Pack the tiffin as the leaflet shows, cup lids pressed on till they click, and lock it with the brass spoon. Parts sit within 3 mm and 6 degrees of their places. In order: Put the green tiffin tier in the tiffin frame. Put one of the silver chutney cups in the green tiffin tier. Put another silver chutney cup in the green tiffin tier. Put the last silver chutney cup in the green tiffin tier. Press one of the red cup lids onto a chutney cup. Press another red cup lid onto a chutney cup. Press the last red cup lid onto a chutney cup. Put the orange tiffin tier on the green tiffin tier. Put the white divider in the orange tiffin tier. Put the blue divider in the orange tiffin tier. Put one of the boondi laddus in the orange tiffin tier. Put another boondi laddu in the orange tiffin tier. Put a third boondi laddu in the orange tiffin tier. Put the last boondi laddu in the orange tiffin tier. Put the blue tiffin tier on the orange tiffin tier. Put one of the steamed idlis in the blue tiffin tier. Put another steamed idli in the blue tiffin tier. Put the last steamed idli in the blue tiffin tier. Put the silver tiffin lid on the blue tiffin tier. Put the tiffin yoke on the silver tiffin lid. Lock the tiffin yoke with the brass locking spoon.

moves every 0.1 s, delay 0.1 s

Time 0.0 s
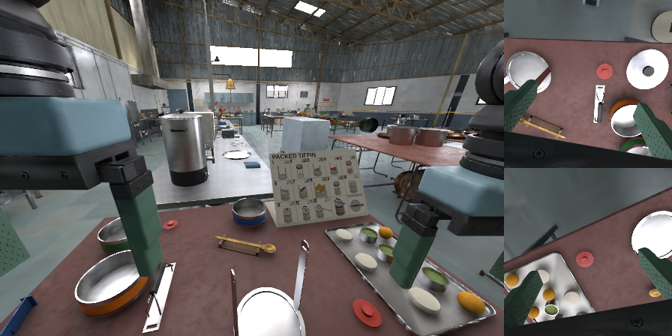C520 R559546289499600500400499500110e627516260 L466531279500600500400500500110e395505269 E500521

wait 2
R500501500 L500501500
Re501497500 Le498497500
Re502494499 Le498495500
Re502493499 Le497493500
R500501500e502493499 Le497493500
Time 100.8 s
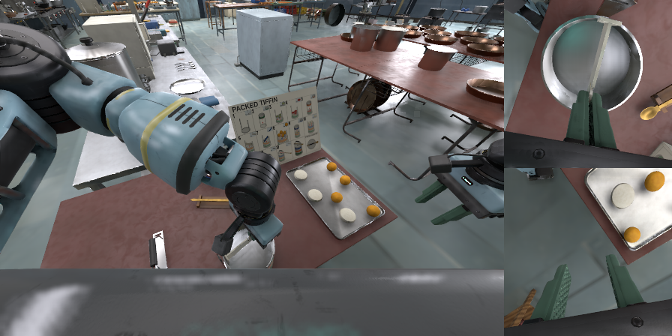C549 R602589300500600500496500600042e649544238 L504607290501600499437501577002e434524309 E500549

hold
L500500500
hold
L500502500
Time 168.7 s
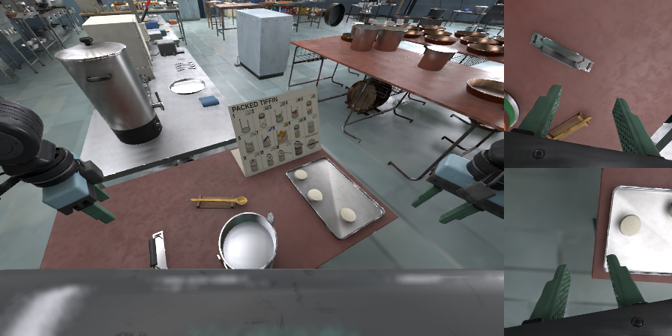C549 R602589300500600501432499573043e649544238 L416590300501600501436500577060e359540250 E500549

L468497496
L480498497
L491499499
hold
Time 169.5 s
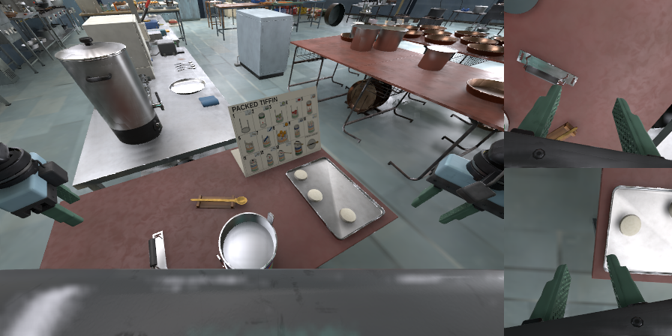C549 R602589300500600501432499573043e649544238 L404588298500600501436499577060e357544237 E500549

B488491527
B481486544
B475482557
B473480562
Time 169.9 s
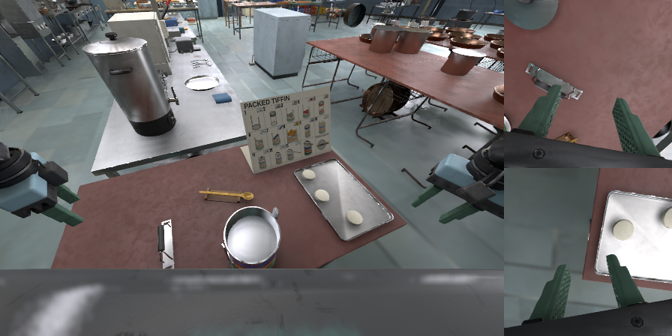C549 R602589299500600501432499573043e648544236 L404588298500600501436500577060e356544241 E500549

B474481560
B477484553
B483488540
B491493523
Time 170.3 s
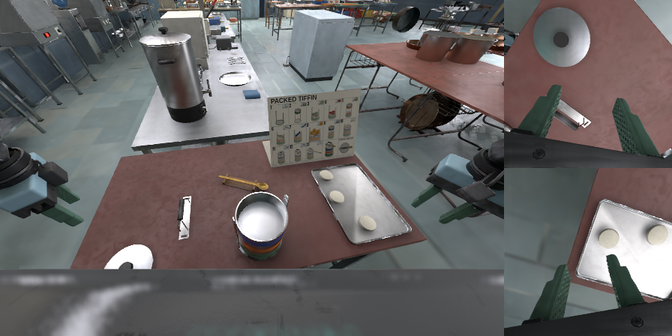C549 R602589300500600501432499573043e648544237 L403588298500600501436499577060e356544241 E500549

hold
hold
hold
hold
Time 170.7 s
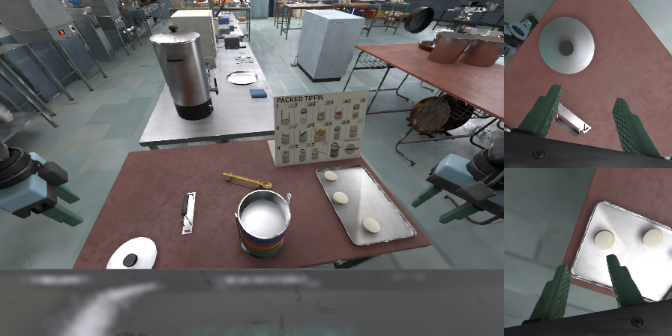C549 R602589300500600501432499573043e649544238 L404588298500600501436499577060e357544237 E500549

hold
hold
hold
hold
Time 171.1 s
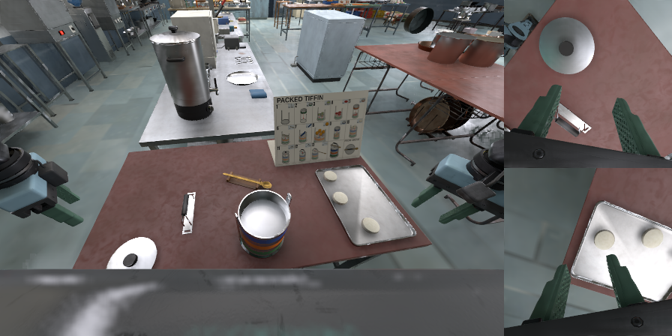C549 R602589300500600501432499573043e649544238 L403588298500600501436499577060e357544237 E500549

hold
hold
R501508503500504500532
R501517507500510500500
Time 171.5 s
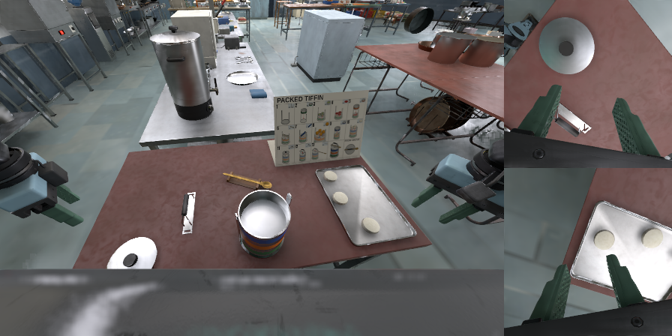C549 R602589300500600501432499573043e649544238 L404588298500600501436499577060e357544237 E500549

R501530512500516500500
R503541517500521500500
R504551520500527500500
R504555521500530500500
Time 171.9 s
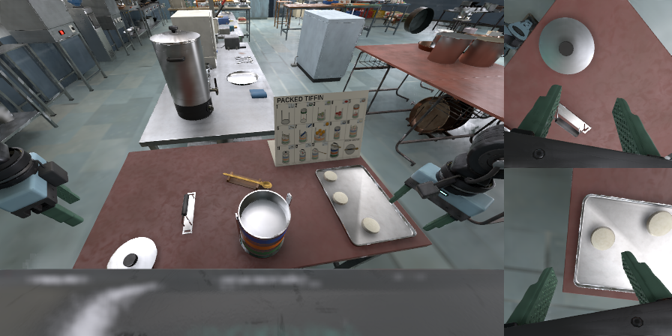C549 R603604306500600500455500589075e648545242 L404588298500600501436499577060e357544237 E500549

R504553519501530500500
R504547515501527500500
R503534509501520501500
R501521505501513501500e497502509
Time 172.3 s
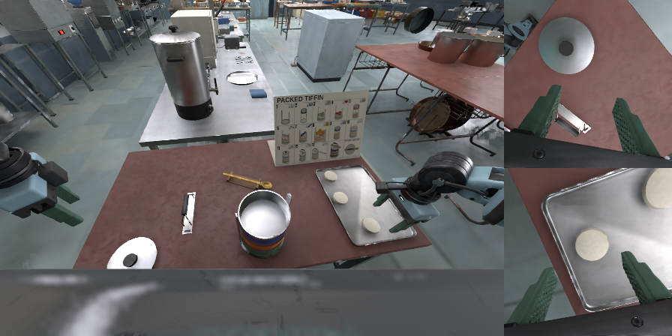C549 R605626313500600500496500600075e646548251 L404588298500600501436499577060e357544237 E500549

R500510502500507500500
R500503501
hold
hold
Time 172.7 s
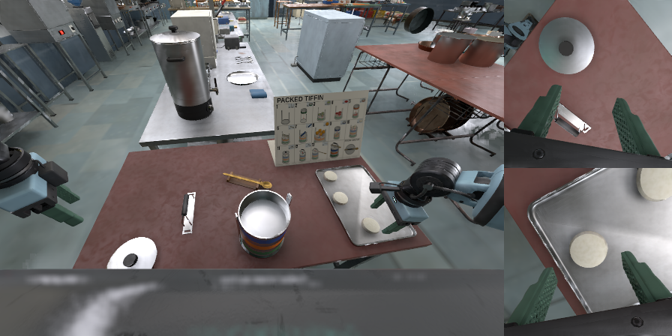C549 R605630314500600500505500600075e646549253 L404588298500600501436499577060e357544237 E500549

R500508500
R500516500
R500523500
R500525501
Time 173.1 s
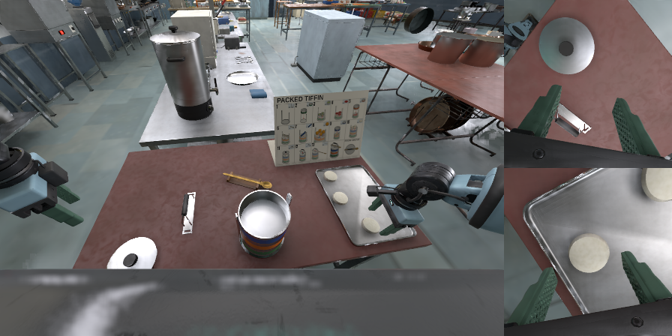C549 R605635314500600500505500600075e645549254 L404588298500600501436499577060e357544237 E500549

R501522500
R500516500501500500500
R500509500
hold
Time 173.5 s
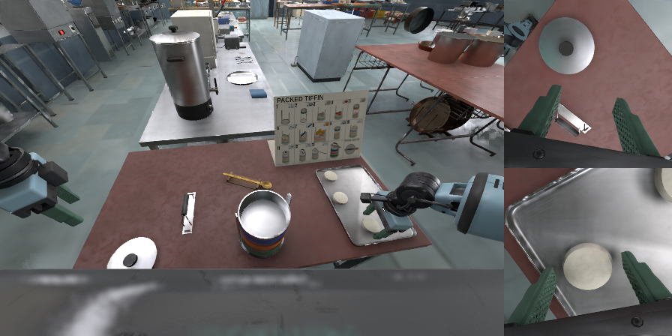C549 R605644314500600501505499600075e644552257 L404588298500600501436499577060e357544237 E500549

hold
hold
R500499500500500500497
hold
R500500500500500500497
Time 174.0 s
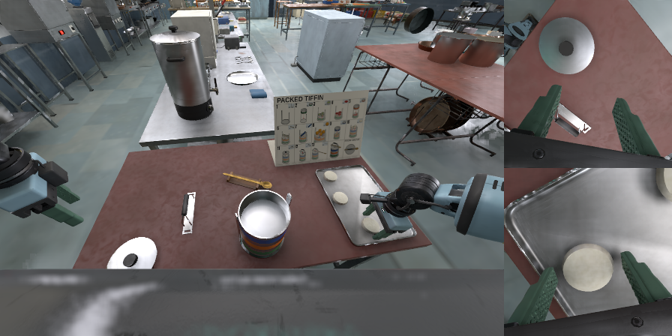C549 R605644314500600501505499600072e644552257 L404588298500600501436499577060e357544237 E500549

hold
R500500500500500500497
hold
R500500500500500500497
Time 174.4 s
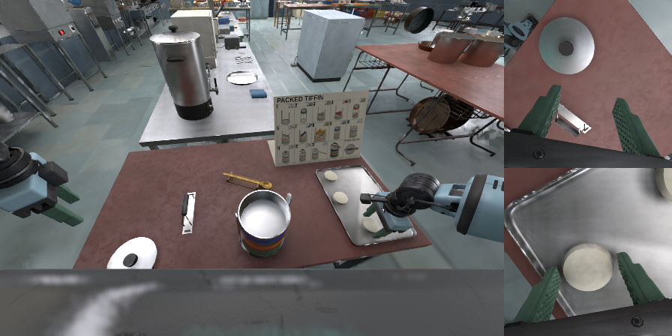C549 R605644314500600501505499600066e644552257 L404588298500600501436499577060e357544237 E500549

hold
R500500500500500500497
hold
R500500500500500500497
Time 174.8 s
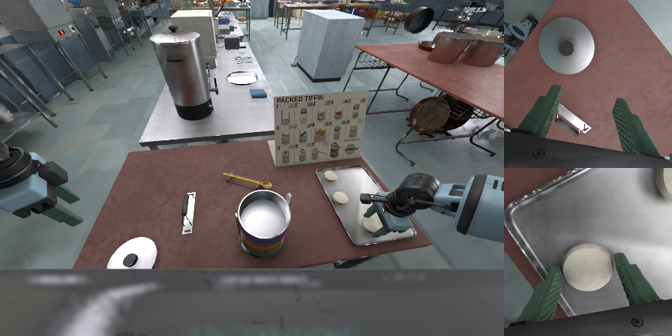C549 R605644314500600501505499600059e644552257 L404588298500600501436499577060e357544237 E500549

hold
R500500500500500500497
hold
R500500500500500500497
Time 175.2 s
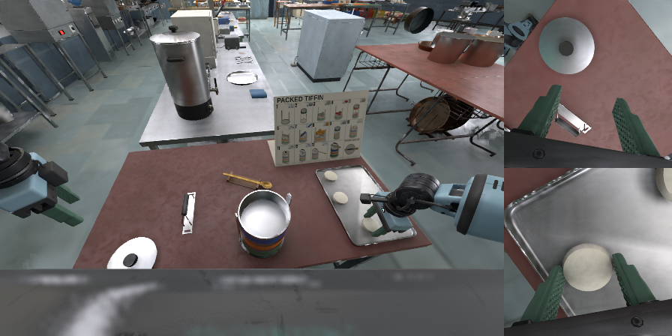C549 R605644314500600501505499600055e644552257 L404588298500600501436499577060e357544237 E500549

hold
R500496500
R500487500500500500497
R496476499
R488466499
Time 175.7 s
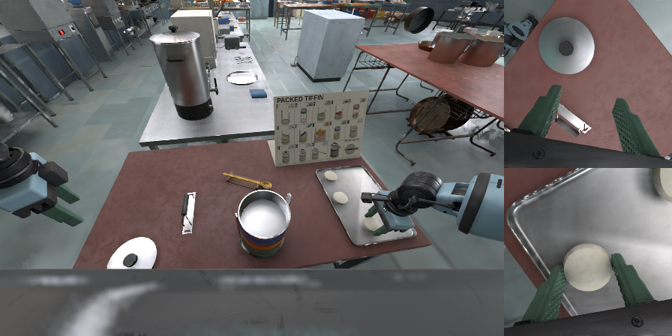C549 R605643314500600501505499600053e644552256 L404588298500600501436499577060e357544237 E500549

R476459499
R463457497e497488511
R455457496
R451458496
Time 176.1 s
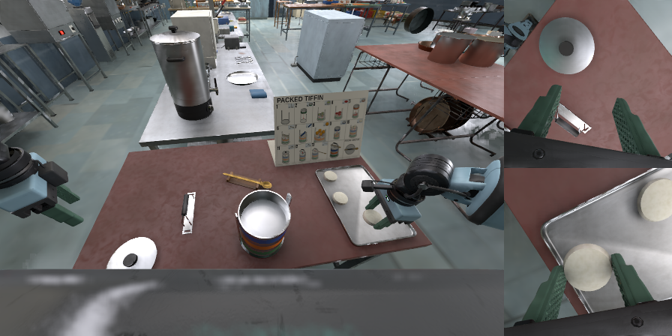C549 R595624313499600501505499600053e644548257 L403588298500600501436499577060e357544237 E500549

R448461496
R446465496
R444467495e474482542
R443469495e468479544
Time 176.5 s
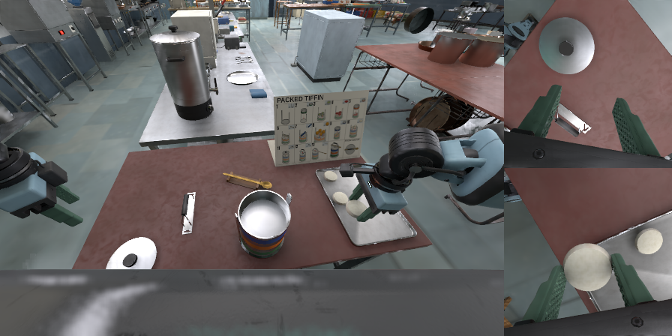C549 R572607311500600501505499600053e638542271 L404588298500600501436499577060e357544237 E500549

R442471496e464480543
R441474495e456483543
R440476495e451482540
R440481495e448482536
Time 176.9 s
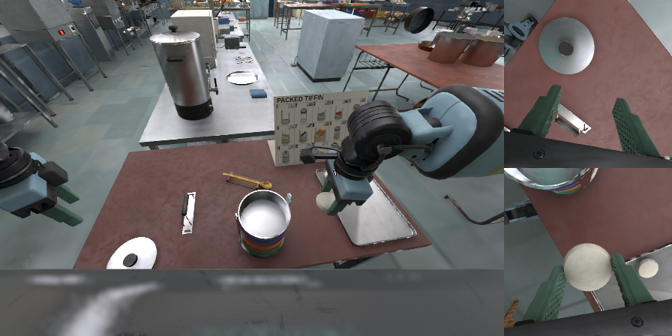C549 R546594309500600501505499600053e622534290 L404588298500600501436499577060e357544237 E500549

R445486496e450486529
R454492496500499501500e458492521
R469504497e471498513
R485518499e485508508
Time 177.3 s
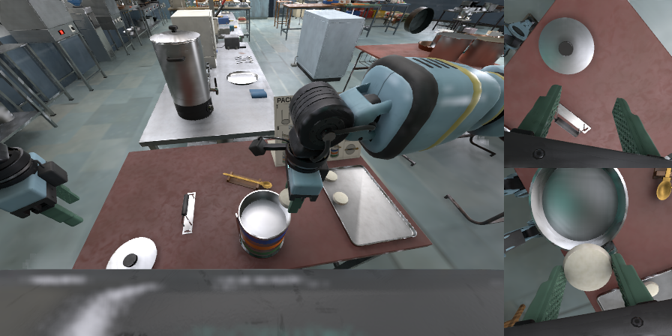C549 R525588306500600500505500600053e600527303 L404588298500600501436499577060e357543237 E500549

R496525500
R500523500
R500515500
hold
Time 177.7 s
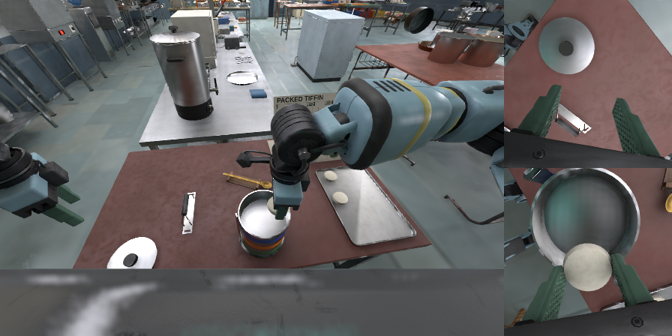C549 R518596306499600500504500600053e596532306 L404588298500600501436499577060e357544237 E500549

R500501500
R500500500
hold
R500503500
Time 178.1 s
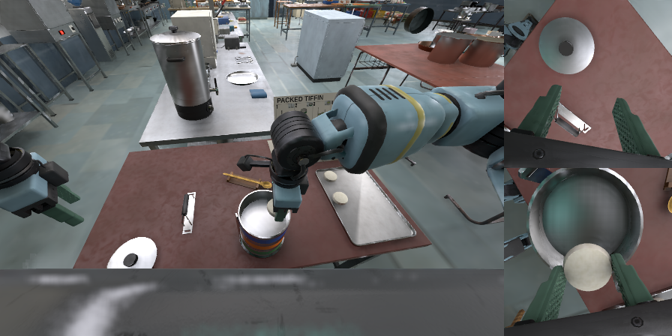C549 R518598306499600500504500600053e596533306 L404588298500600501436499577060e357544237 E500549

R500509500
R500515500
R501518501
R501520501
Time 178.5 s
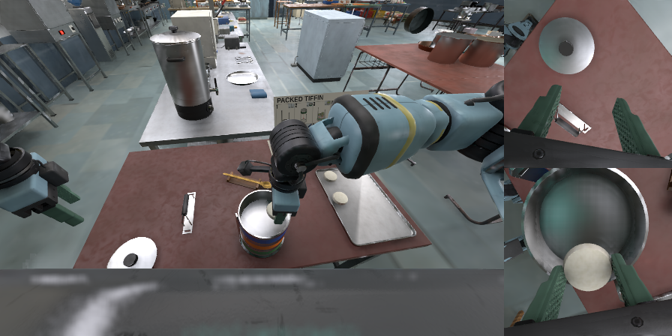C549 R518603306499600500504500600053e596535306 L404588298500600501436499577060e357544237 E500549

R500520500
R500520499
R500517500
R500515500
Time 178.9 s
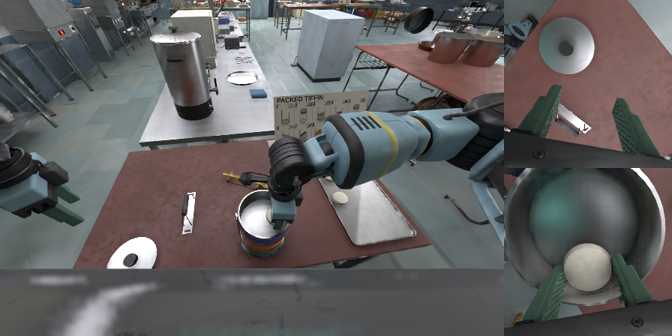C549 R518611306499600500504500600053e595541307 L404588298500600501436499577060e357544237 E500549

R500511500
R500507500
hold
hold
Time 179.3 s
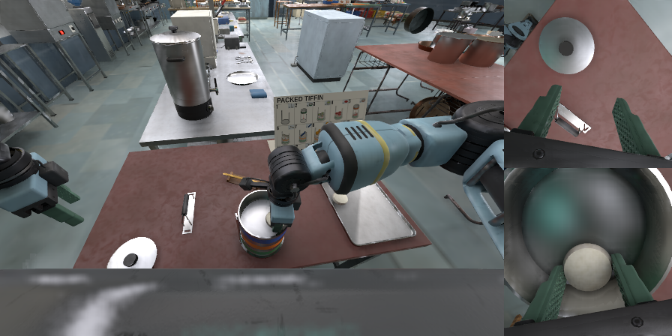C549 R518616306499600500504500600053e595544307 L404588298500600501436499577060e357544237 E500549

R500502500500500499505
hold
hold
hold
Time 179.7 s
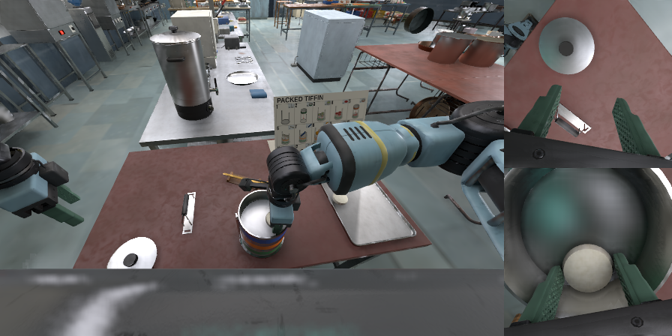C549 R519616306500600500504500600058e594544307 L404588298500600501436499577060e357544237 E500549

R500498500
R500491500
R500482500e502486499
R500469500e503479498
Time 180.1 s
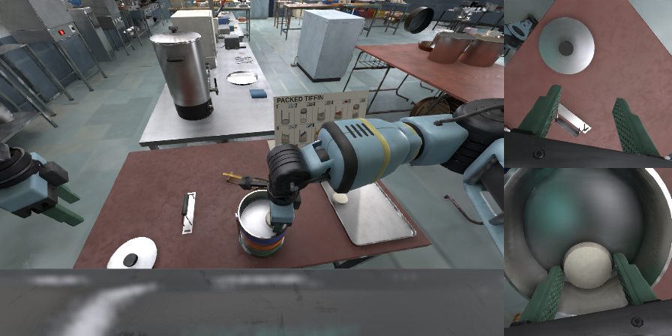C549 R518614306500600500504500600058e594543307 L404588298500600501436499577060e357544237 E500549

R500458500e504475496
R500457500e503476496
R501462500499502500500e504479495
R509476503499509500500
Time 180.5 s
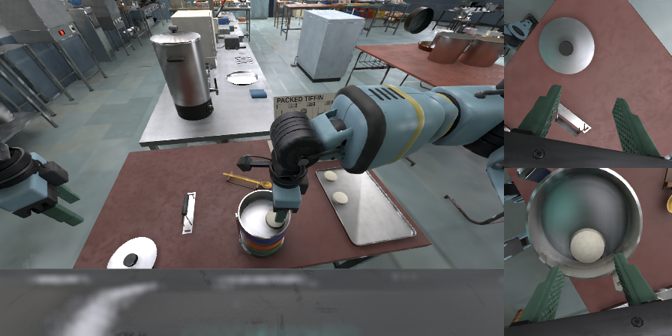C549 R518596306499600500504500600058e596533306 L404588298500600501436499577060e357544237 E500549

R519488507500515500500
R534504512500519500500
R546513517500522500500
R552520521500522500500
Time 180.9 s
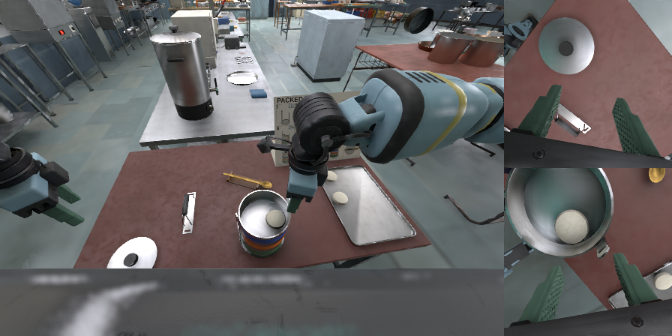C549 R527593309499600500524500597058e604530302 L404589299500600501436499577060e357544237 E500549

R553524523500521500500
R552527524500520500500e534514475
R550529524500518500500e527513477
R549531525500517499500e523515479
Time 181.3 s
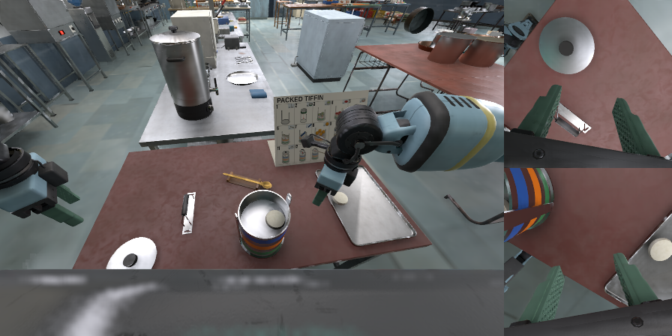C549 R550603319499600500554501584058e622537290 L404588298500600501436499577060e357544237 E500549

R548531526501517499500e517514482
R547534526500517500500e513515486
R545534527500516500500e509514490
R540532524500515500500e505513495
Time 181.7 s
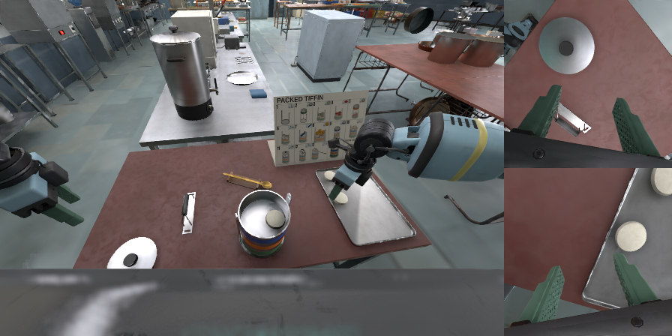C549 R574619332499600500576501565058e630544283 L404588298500600501436499577060e357544237 E500549

R534526521501514499500e502510498
R524520515501512499500
R514512510501509500500
R506506505501505500500
